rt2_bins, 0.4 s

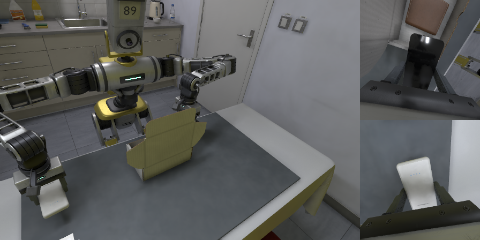R 397 -401 832, 0 0 -100, 9 -100 0, 68. L 348 139 880, 0 0 -100, -99 -13 0, 73. Base. Camera 890 -298 1412, -64 48 -59, 55 83 8

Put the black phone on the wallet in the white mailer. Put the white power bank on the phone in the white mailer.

0 128 128 128 128 128 128 123 134 48 118 129 127 108 111 128 128 128
